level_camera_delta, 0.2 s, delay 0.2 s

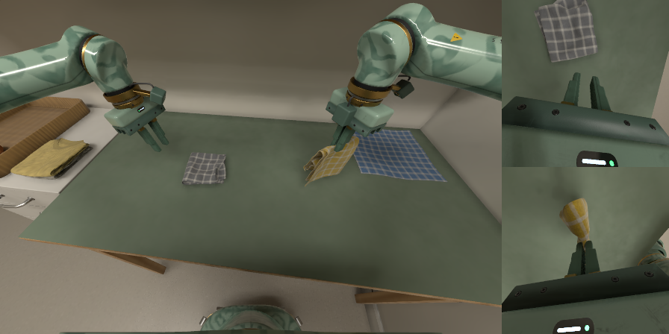R 217 286 310, 0 100 0, 43 0 -90, 3. L -251 313 345, 15 99 -4, -42 3 -91, 19. Base. Head 0 50. Camera 1253, 0 77 64, 100 0 0

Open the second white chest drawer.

R488485468500478500502 L500500500 B500500500
